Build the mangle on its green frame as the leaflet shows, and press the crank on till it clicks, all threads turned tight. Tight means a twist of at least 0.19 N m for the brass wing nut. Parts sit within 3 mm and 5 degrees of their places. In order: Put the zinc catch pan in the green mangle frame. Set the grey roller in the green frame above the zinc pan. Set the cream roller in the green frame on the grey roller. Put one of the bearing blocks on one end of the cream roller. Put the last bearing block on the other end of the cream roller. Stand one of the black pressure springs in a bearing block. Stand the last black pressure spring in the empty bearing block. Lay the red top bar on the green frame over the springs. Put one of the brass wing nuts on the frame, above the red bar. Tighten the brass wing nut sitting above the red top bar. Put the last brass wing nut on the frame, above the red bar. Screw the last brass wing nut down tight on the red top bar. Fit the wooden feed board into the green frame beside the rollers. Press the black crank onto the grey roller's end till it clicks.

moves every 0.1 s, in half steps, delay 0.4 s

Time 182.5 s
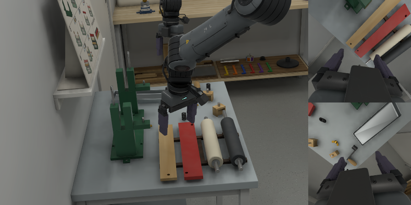C527 R501684710490598486418500557094e527568779 L502684562490598514581500558094e552575502

hold
hold
hold
hold
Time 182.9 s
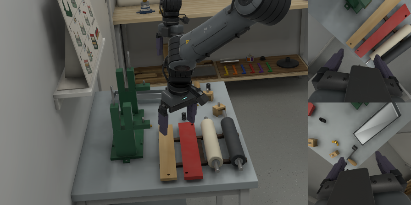C527 R501684710490598486418500557094e527568779 L502684562490598514581500558094e552575502

R482518490502518496460
R464538480502538492460
R448552468502552490460
R438560464504562488500
R434564462506568488460
R434564462506570488460
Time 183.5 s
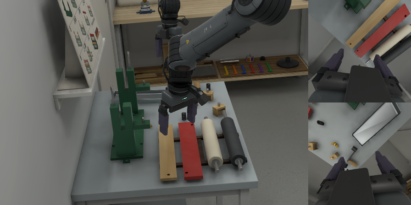C527 R498687709491599487424501565094e526570778 L502684562490598514581500558094e552575502

R436564462506568490471
R438560464506564492500
R450550470506554494500e472550430
R464538478506540496500e476532446
